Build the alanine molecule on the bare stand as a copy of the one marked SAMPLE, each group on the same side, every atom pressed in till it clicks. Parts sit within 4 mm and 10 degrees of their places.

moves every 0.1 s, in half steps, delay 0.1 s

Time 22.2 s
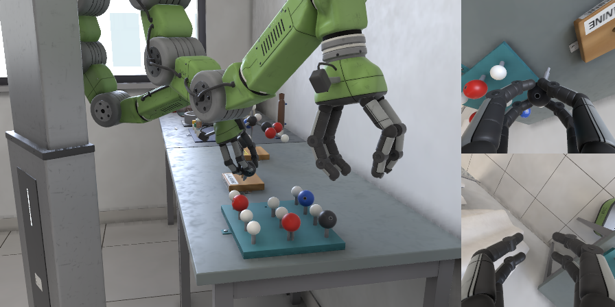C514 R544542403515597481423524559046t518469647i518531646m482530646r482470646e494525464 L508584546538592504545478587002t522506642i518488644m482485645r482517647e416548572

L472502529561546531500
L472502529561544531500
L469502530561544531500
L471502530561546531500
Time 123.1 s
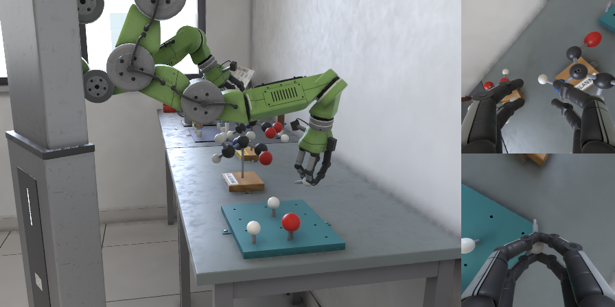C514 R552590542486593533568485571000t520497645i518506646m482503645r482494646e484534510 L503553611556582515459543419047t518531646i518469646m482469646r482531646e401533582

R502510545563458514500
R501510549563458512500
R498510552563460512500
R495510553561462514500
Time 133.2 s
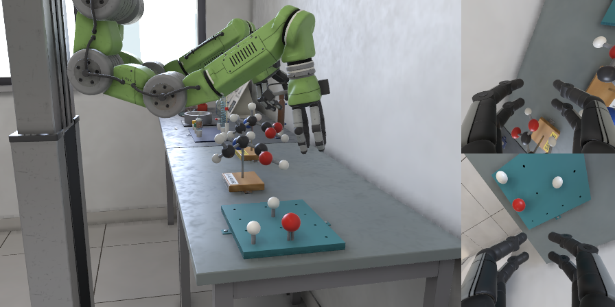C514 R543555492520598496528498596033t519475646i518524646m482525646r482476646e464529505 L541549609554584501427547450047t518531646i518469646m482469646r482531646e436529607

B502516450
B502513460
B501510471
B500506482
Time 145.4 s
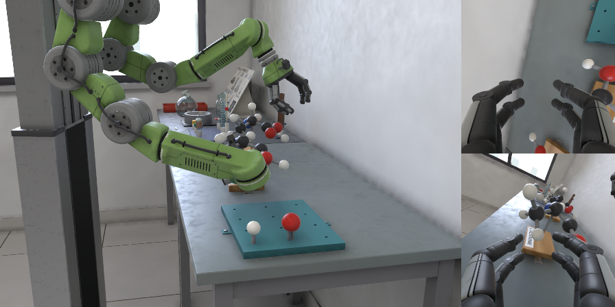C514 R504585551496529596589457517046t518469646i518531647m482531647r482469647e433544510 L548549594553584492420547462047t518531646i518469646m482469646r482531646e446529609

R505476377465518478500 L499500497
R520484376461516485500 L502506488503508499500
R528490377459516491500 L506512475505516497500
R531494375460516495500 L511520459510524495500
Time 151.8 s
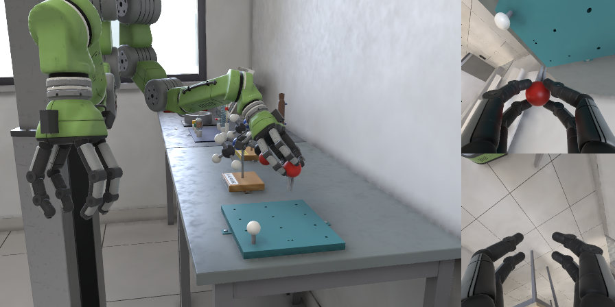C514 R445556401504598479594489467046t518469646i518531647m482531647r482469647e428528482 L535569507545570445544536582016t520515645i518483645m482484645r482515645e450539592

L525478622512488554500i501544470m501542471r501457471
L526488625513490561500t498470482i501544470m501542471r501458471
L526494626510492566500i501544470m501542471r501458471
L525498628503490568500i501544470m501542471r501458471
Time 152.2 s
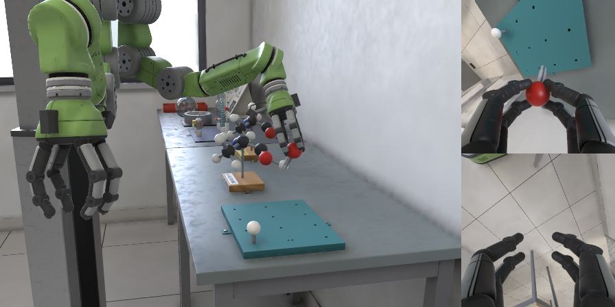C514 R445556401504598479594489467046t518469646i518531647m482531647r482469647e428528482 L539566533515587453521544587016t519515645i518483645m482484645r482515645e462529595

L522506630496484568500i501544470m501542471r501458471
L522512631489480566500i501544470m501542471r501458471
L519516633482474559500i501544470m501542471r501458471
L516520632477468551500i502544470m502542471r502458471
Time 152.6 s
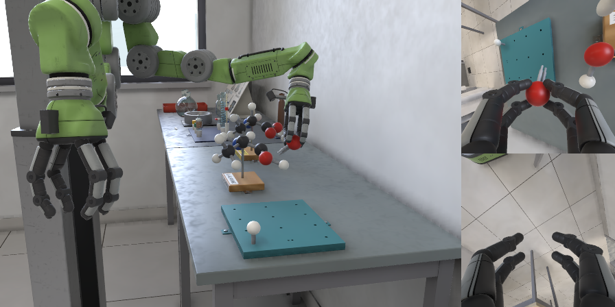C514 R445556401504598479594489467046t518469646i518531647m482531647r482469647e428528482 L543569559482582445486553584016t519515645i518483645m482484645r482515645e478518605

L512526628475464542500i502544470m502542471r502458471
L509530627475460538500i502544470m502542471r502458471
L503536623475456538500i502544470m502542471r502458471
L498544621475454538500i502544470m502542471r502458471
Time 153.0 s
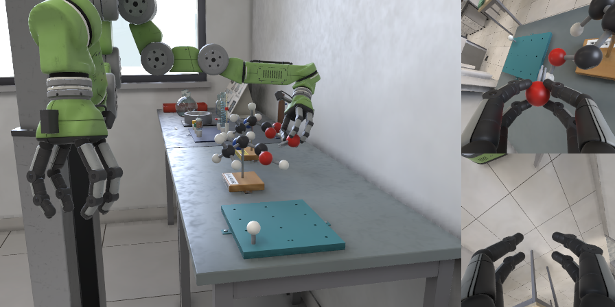C514 R445556401504598479594489467046t518469646i518531647m482531647r482469647e428528482 L545575585479563425447557563016t519515645i518483645m482484645r482515645e485516621

L486550611477458532500i502544470m502542471r502458471
L473552594481464525500i502544470m502542471r502458471
L464538551488482517500i502544470m502542471r502458471
L460520512492498510500i502544470m502542471r502458471
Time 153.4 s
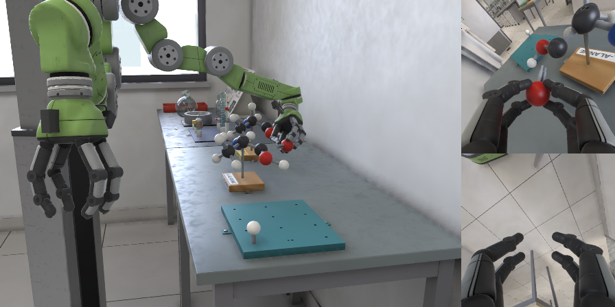C514 R445555401504598479594489467046t518469646i518531647m482531647r482469647e428528482 L541584604487547413423551539016t519515645i518483645m482484645r482515645e484519634

L467506491498506506500i502544470m502542471r502458471
R498500499 L479502487499506504500i502544470m502542471r502458471
L489498490499504502500i502544470m502542471r502458471
L493498496499504502500i502544470m502542471r502458471
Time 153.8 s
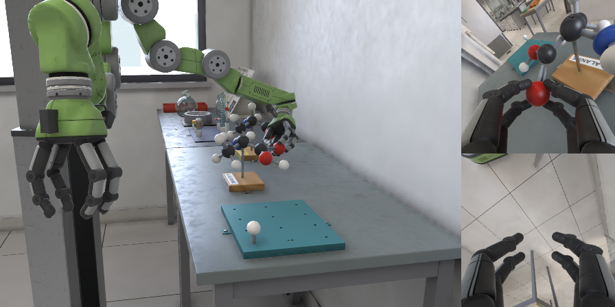C514 R445556401504598479594489467046t518469646i518531647m482531647r482469647e428528482 L536585602483545412423549540016t519515645i518483645m482484645r482515645e483521633

L496498499i502544470m502542471r502458471
Li502544470m502542471r502458471
Li502544470m502542471r502458471
Li502544470m502542471r502458471
Li502544470m502542471r502458471
Li502544470m502542471r502458471
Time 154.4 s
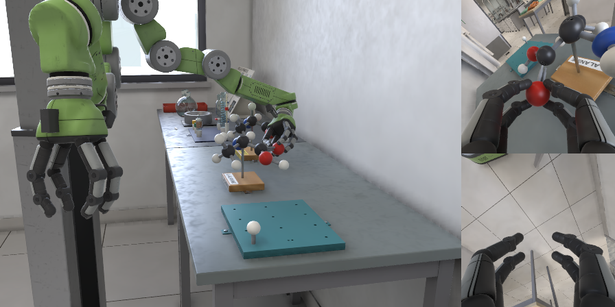C514 R445556401504598479594489467046t518469646i518531647m482531647r482469647e428528482 L536585602482545413423549541016t519515645i518483645m482484645r482515645e483521633

Li502544470m502542471r502458471
Li502544470m502542471r502458471
L498498499i502544469m503542471r503458471
Li503544469m503542471r503458471
Li503544469m503542471r503458471
Li503544470m503542471r503458471
L498500499499500497500i503544470m503542471r503458471
L498502499495498496500i503544470m503542471r503458471
L496502499493498496500t497470482i503544470m503542471r503458471
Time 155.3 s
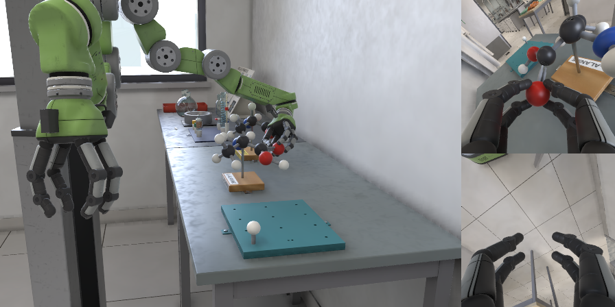C514 R445556401504598479594489467046t518469646i518531647m482531647r482469647e428528482 L536585601482545412424550541016t519515645i518483645m482484645r482515645e483522633

L497500497491498495500i503544470m503542471r503458471
L495500496i503544469m503542471r503458471
L491498495t498470482i503544470m503543471r503458471
L490496492i503544470m503543471r503458471
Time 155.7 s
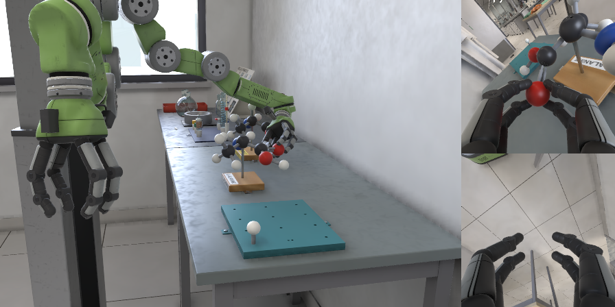C514 R445556401504598479594489467046t518469646i518531647m482531647r482469647e428528482 L536585601485541410424554537016t519515645i518483645m482484645r482515645e482523633

L490496492i503544469m503543471r503458471
L490498492498500499500i503544469m503543471r503458471
L490498492i503544469m503542471r503458471
L490498492i503544469m503542471r503458471
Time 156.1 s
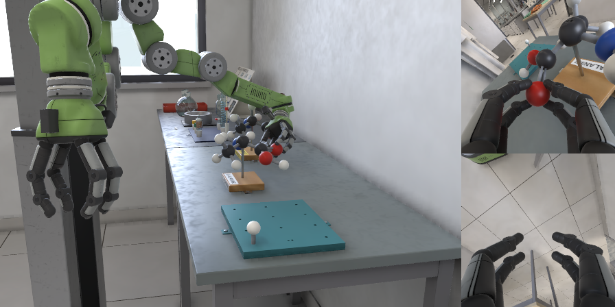C514 R445556401504598479594489467046t518469646i518531647m482531647r482469647e428528482 L534585599485541410424554537016t519515645i518483645m482484645r482515645e479523632

L490496492i503544469m503542471r503458471
L490496492i503544469m503543471r503458471
L490498492i503544470m503543471r503458472
L486498491i503544470m503543471r503458472
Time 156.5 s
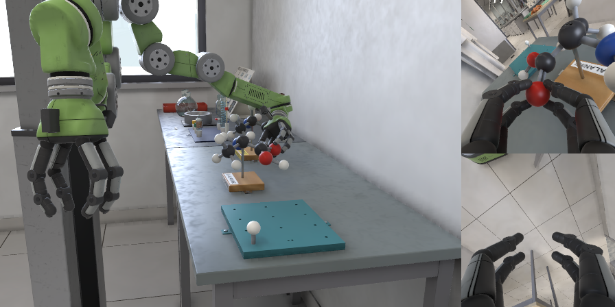C514 R446555402504598479594489467046t518469646i518531647m482531647r482469647e428528482 L533585598485541410424554537016t519515645i518483645m482484645r482515645e478523631

L485496489i503544470m503543471r503458472
L484496486i503544470m503543471r503458472
L482496485t499470482i500543471r500457470
L495498496
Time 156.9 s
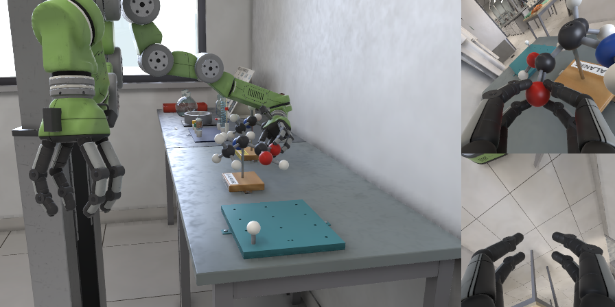C514 R446555402504598479594489467046t518469646i518531647m482531647r482469647e428528482 L533585598485541410424554537016t519515645i518483645m482484645r482515645e476523630

hold
hold
L495496496500500500500
L493496496
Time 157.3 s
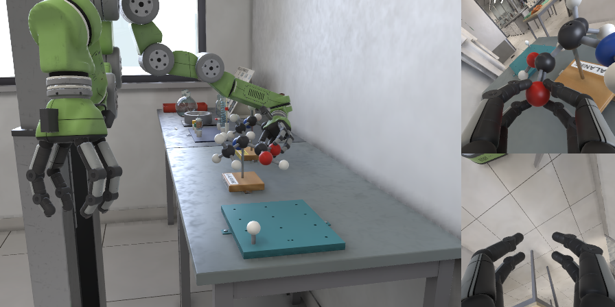C514 R445555401504598479594489467046t518469646i518531647m482531647r482469647e428528482 L533585598485541410425554537016t520514645i518483645m482484645r482515645e477523631

hold
L495498496
L500500500
L502500501
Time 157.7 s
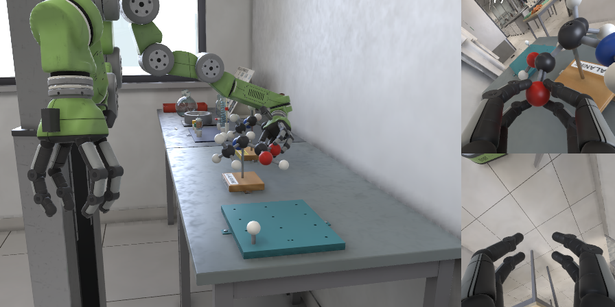C514 R445555401504598479594489467046t518469646i518531647m482531647r482469647e428528482 L533585598485541410425554537016t520515645i518483645m482484645r482515645e478523631

hold
hold
hold
hold
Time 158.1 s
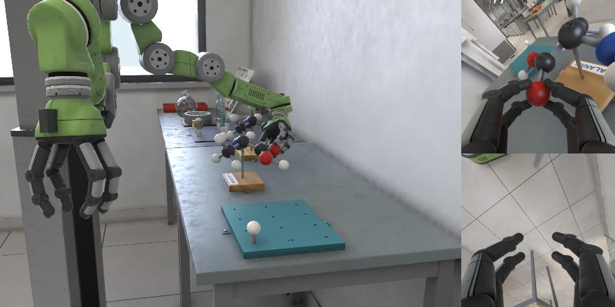C514 R445556401504598479594489467046t518469646i518531647m482531647r482469647e428528482 L533585598485540410425554537016t520515645i518483645m482484645r482515645e479523631

hold
R503496491496500499500 Lt499482491i500527487m500526487r500473486
R508492484492498497500 L500498500t500498499i500503499m500503499r500497499
R506494487 Lt500501500i500499500m500499500r500501500
Lt500501500i500499500m500499500
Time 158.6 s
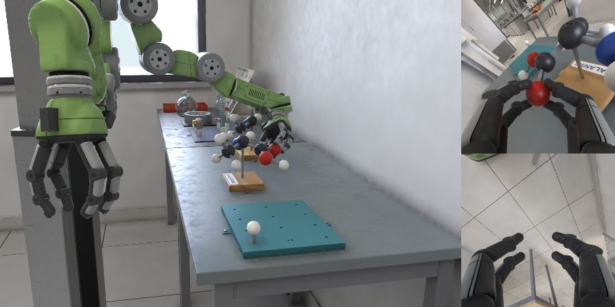C514 R446555399505597477594487468046t518469646i518531647m482531647r482469647e428528481 L533585598485541410425554537018t520516645i518482645m482484645r482516645e479523631

R498498499498500499500 Lt499501500i500499500m500499500r500501500
L499498502t499501500i500498500m500498500
L501494515t499507500i500493500m500492500r500508500
L503484530t498510501i500491501m500490501r500510501
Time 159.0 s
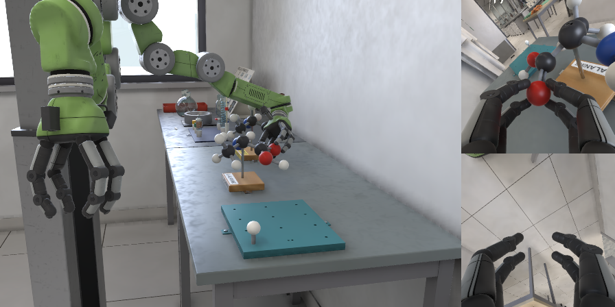C514 R446555399506597475594486468046t518469646i518531647m482531647r482469647e428529481 L533585598485541410424554537024t520519645i518479646m482481645r482519646e479523632

L503470541502502501500t498510501i500493501m500493501r500509501
L500456538504504499500t499504501i500498501r500504501
L492440499509508497500t500500501
L478430453515514494500t500498500
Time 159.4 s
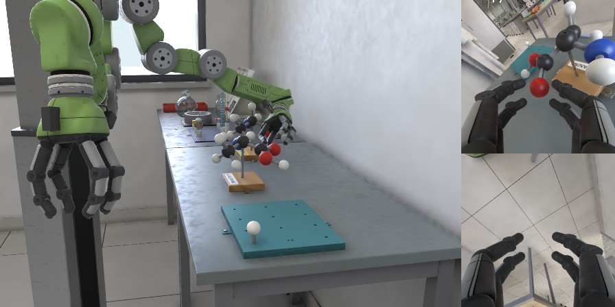C514 R447555399506597475594486468046t518469646i518531647m482531647r482469647e428529481 L534578605484543411425553539041t518529646i518472647m482473646r482528647e478519633

L468436412520520490500r500499500
L463448389525524487500
L463460376527526482500
L462470374528530473500
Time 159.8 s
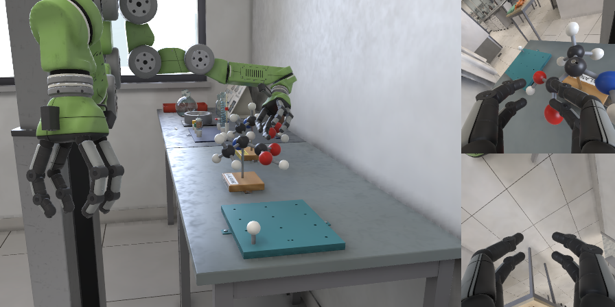C514 R446555398506597475594486468046t518469646i518531647m482531647r482469647e428529481 L528566587476559423436551558039t518527646i518473647m482473646r482528647e466515618

L461478376528532465500
L461484376528536461500
L462490374528538454500
L462496374526540447500
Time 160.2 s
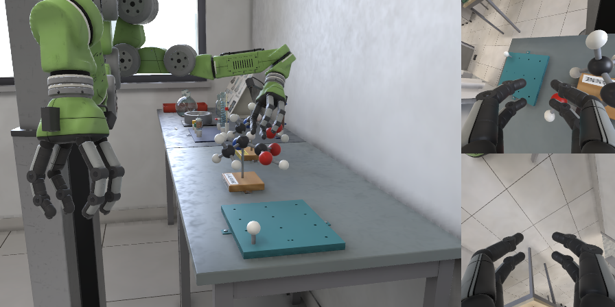C514 R446555398506597475594487468046t518469646i518531647m482531647r482469647e428529481 L520562560478580444467548581038t518527646i518473647m482473646r482527647e456518606

L461504376519544441500
L462510380516546440500
L463516382510546438500
L467522384506548439500
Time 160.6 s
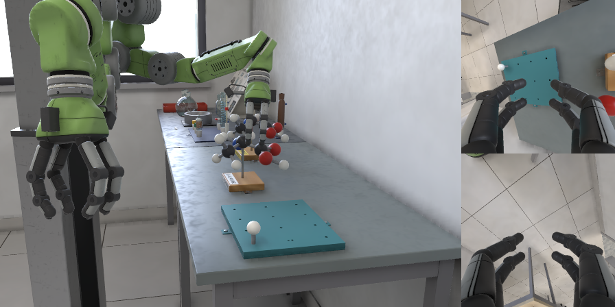C514 R446555398506597475594487468046t518469646i518531647m482531647r482469647e428529481 L513564534501592461514538591038t518527646i518473647m482473646r482527647e448525598

L468532386502548437500
L471538385497548438500
L474550388494546441500
L481560393493544445500
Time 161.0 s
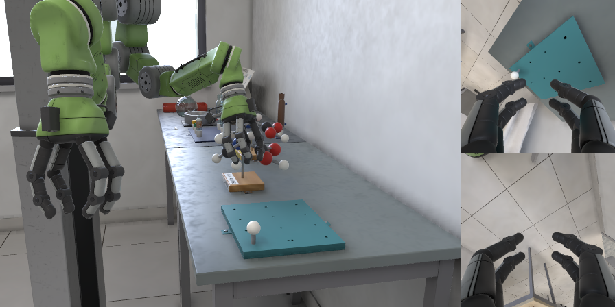C514 R446555398506597475594486468046t518469646i518531647m482531647r482469647e428529481 L508571509526587458558521578038t518527646i518473647m482473646r482527647e442535593

L488570401490540453500
L495574412490534461500
L502566437494520475500
L507552460496508488500
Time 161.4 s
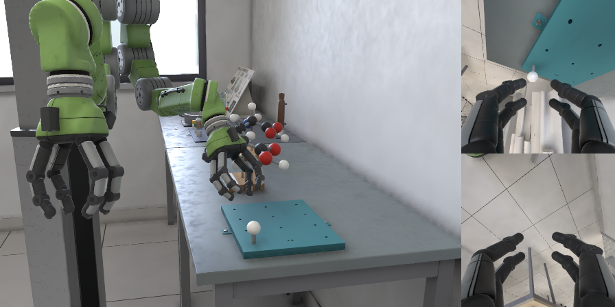C514 R446555398506597475594486468046t518469646i518531647m482531647r482469647e428529481 L506585488539574445581502559038t518527646i518473647m482473646r482527647e441542588

L507534479
L505522491
L503512497
L502508501500500500500
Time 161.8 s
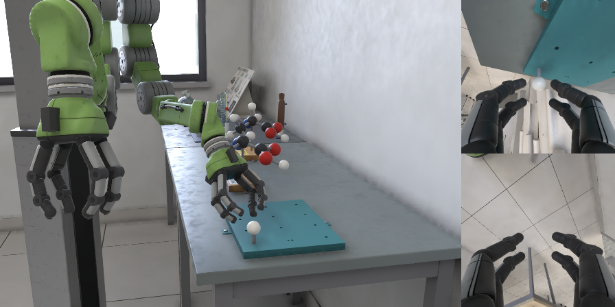C514 R446555398506597475594486468046t518469646i518531647m482531647r482469647e428529481 L507592483540572443582500558038t518527646i518473647m482473646r482527647e443542585

hold
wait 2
L499498502
hold
R501498504 L501498504
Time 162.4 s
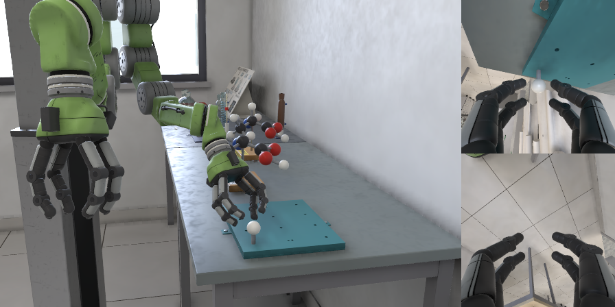C514 R446555398506597475594486468046t518469646i518531647m482531647r482469647e428529481 L508593483540572443582500557038t518527646i518473647m482473646r482527647e443542585

hold
hold
hold
L501506496t500495500i500505500m500504500r500495500
L506512489
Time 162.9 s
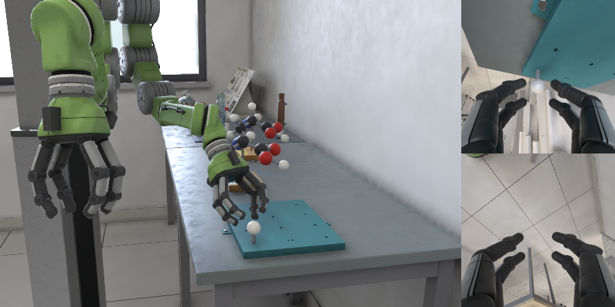C514 R447555399506597475594486468046t518469646i518531647m482531647r482469647e429529482 L508593483540572443582500557038t518527646i518473647m482473646r482527647e443542585

L509516486t500495500i500505500m500504500r500495500
L508518488t500495500i500505500m500504500r500495500
L508514490t500495500i500505500m500504500r500495500
L504508493t500495500i500505500m500504500r500495500
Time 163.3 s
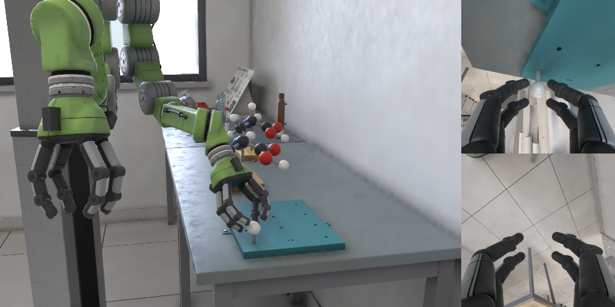C514 R447555399506597475594486468046t518469646i518531647m482531647r482469647e429529482 L510597480540572444582500557025t518520646i518479647m482478646r482521647e446542581

Lt500495500i500505500m500504500r500495500
L497500501t500495500i500505500m500504500r500495500
Lt500495500i500505500m500504500r500495500
Lt500495500i500505500m500504500r500495500
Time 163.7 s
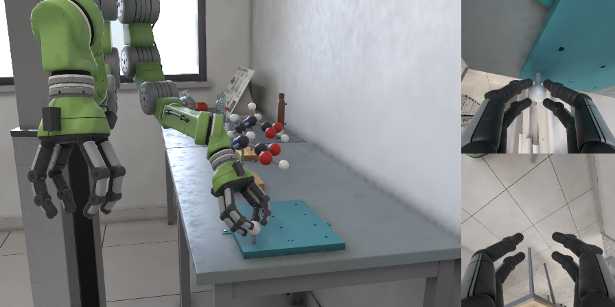C514 R447555399506597475594486468046t518469646i518531647m482531647r482469647e429529482 L511598480540572443582500557013t518514646i518485647m482483646r482515647e446542581

L499498502t500495500i500505500m500504500r500495500
Lt500495500i500505500m500504500r500495500
Lt500495500i500506500m500504500r500495500
Lt500499500i500502499m500501500r500498499
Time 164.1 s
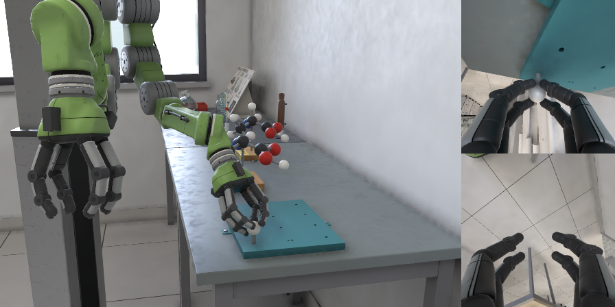C514 R447555399506597475594486468046t518469646i518531647m482531647r482469647e429529482 L511598480540572443582500557002t518508647i518490647m482486647r482511647e446542581

Lt500488493i500520489m500519491r500480489
Lt500476484i500536475m500536477r500463475
Lt500469476i500544463m500544465r500456463
Lt499470478m500540469r500460467
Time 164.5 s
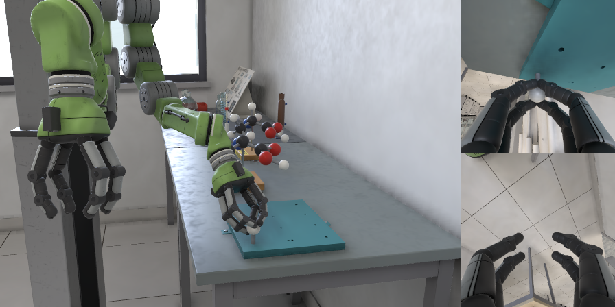C514 R447555399506597475594486468046t518469646i518531647m482531647r482469647e429529482 L511598479540572443582500557000t519504644i518494645m482493644r482504644e446542581

L497494501i500543465m500539470
L497478501t499472480
L499460504
L498448514498498499500
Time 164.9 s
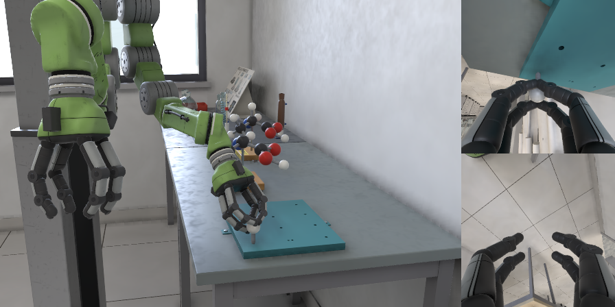C514 R447555399506597475594486468046t518469646i518531647m482531647r482469647e429529482 L511595479540572443582500557000t519503644i518493645m482494643r482504643e446541581

L497444528496496499500
L496442558496486499500
L494442589497474503500
L493444609499466508500
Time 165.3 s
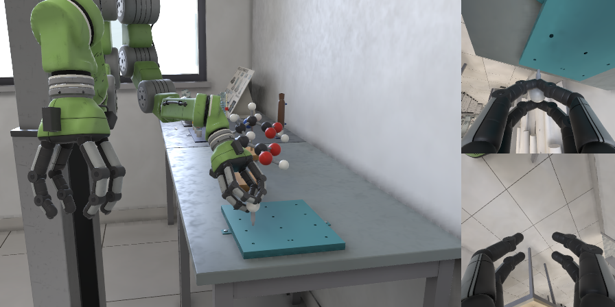C514 R447555399506597475594487468046t518469646i518531647m482531647r482469647e429529482 L510583488544571445578501563000t519503643i518493645m482494643r482504643e440542590

L495448616503458509500
L495452618504452512500
L495454618504446512500t499502503i500502501m500499503r500501503
L495456618504440512500
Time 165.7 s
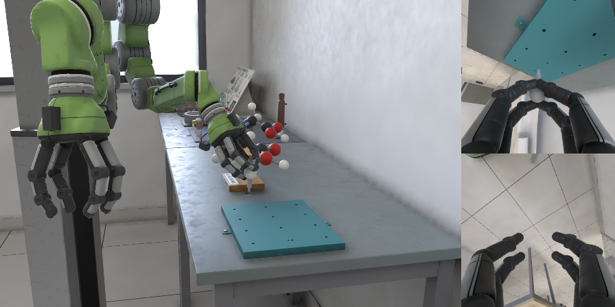C514 R447555399506597475594486468046t518469646i518531647m482531647r482469647e429529481 L509572513553575460555506584000t519503644i518493645m482494643r482504644e433540602

L494458620503438509500t499501502i500503501r500499502
L496458621503434505500
R499498504 L495460623503432503500t499487493i500521488m500519490r500480489
L495462623502432501500t499474483i500537473m500535476r500464474
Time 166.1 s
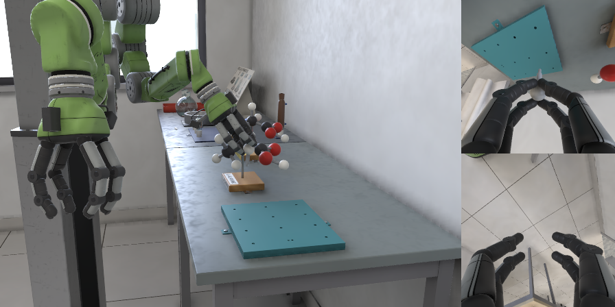C514 R447555399506597475594486468046t518469646i518531647m482531647r482469647e429529482 L508563539560579487512507599000t519506647i518492648m482492646r482506647e429536609

L495464623501432496500t499466475i500547459m500544463r500455460
L495466623504434493500i500546461r500456461
L495470623507436492500t499469477m500542465r500456462
L495478623508440490500m500541466
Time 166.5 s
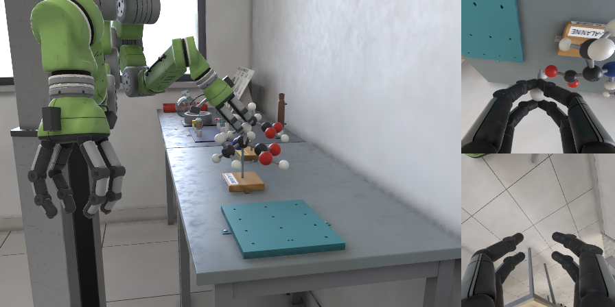C514 R447555399506597475594486468046t518469646i518531647m482531647r482469647e429529482 L507556565562577517466507594000t519502645i518494646m482495644r482505646e425532614

L495486616509446492500
L496498594509458497500
L498510565511474499500
L498518537508486503500
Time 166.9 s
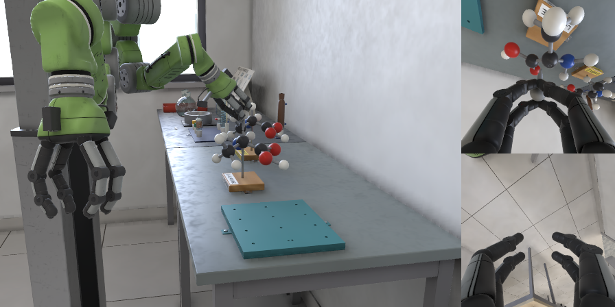C514 R447555399506597475594486468046t518469646i518531647m482531647r482469647e429529482 L507554587555573541437504578000t519502645i518494646m482495645r482505646e423531616

L500518519505494504500
L499512508
L499508504
Le506520494
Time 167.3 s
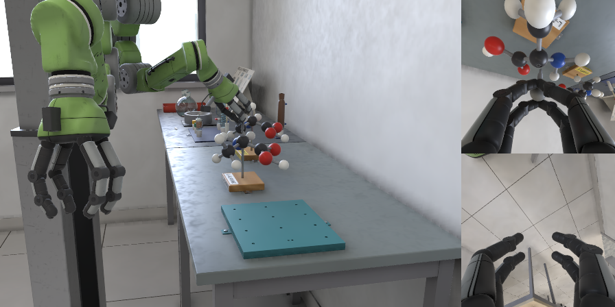C514 R447555399506597475594486468046t518469646i518531647m482531647r482469647e429529482 L507557590552573545434500575000t519502645i518494646m482495645r482505646e423531616

hold
hold
Le506510496
hold
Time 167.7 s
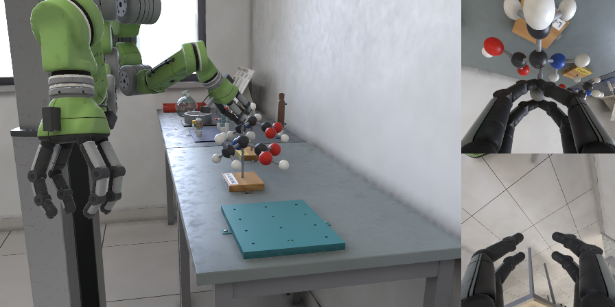C514 R447555399506597475594486468046t518469646i518531647m482531647r482469647e429529482 L507557590552573545434500575000t519502645i518494646m482495645r482505646e423533616

hold
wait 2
L499500504
hold
hold
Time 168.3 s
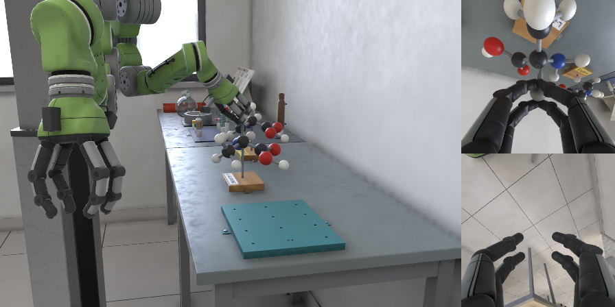C514 R447555399506597475594486468046t518469646i518531647m482531647r482469647e429529482 L507557590552573545434500575000t519502645i518494646m482495645r482505646e423533616

hold
L497500501499500497500
L497500501496500494500
L496500501492500493500
L496500501490500492500
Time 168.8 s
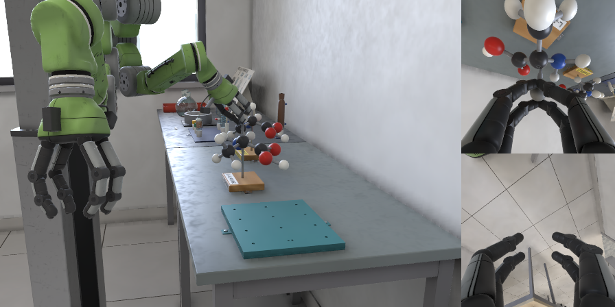C514 R447555399506597475594486468046t518469646i518531647m482531647r482469647e429529482 L506558590554572544434504575000t519502645i518494646m482495644r482505646e422534617

L497504501494500494500
L499508502
L499510502
L499512502
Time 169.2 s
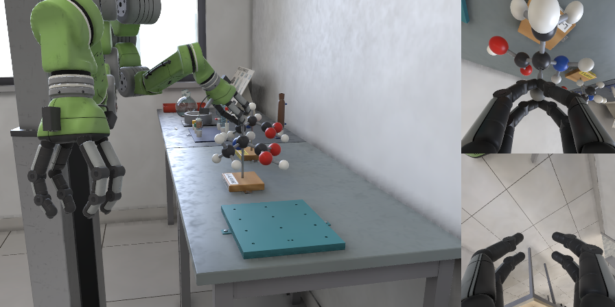C514 R447555399506597475594486468046t518469646i518531647m482531647r482469647e429529482 L506559590556572541434508575000t519502645i518494646m482495644r482505646e420534619

L497512501
L497510503
L499510504
L499510502
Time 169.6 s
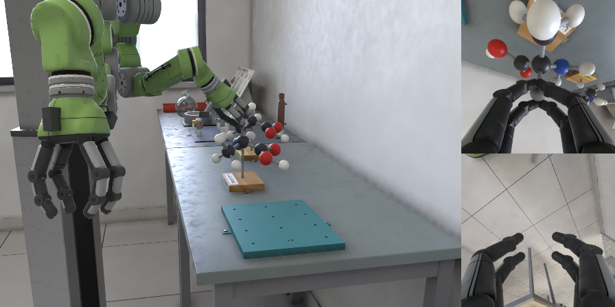C514 R447555399506597475594486468046t518469646i518531647m482531647r482469647e429529482 L506561590556572541434508575000t519502645i518494646m482495644r482505646e420535619

L499510502
L499512502
L499516504
L499518504
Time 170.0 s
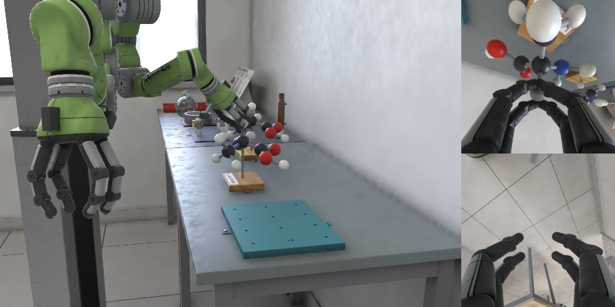C514 R446555399506597475594486468046t518469646i518531647m482531647r482469647e429529482 L506561590557571541434509575000t519502645i518494646m482495644r482505646e420535619

L501500503500500500500
L501498503499500502500
hold
hold
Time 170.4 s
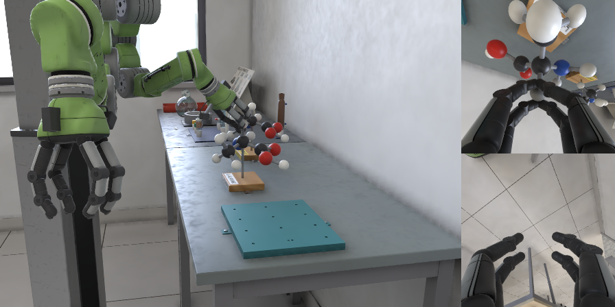C514 R447555399506597475594486468046t518469646i518531647m482531647r482469647e429529482 L506562590556572541434509575000t519502645i518494646m482495644r482504646e420535619

L499500504
hold
Lt499471479i500545463m500540468r500457464
L499496504t499470478i500545462m500541466r500457463
L499492504i500546461r500456462
L499490504
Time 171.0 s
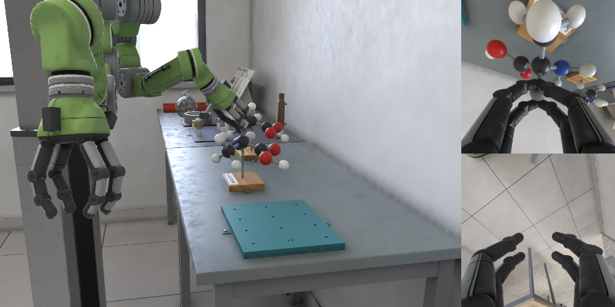C514 R447555399506597475594486468046t518469646i518531647m482531647r482469647e429529482 L506561590556572541434509575000t520502645i518493646m482495644r482504646e420535619

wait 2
L499494504t499471479i500544463m500539468r500458465
L499496504t499488490i500527481m500523484r500475482
Lt499516500i500493497m500490499r500509498
Lt499529502i500473500m500471502r500529501
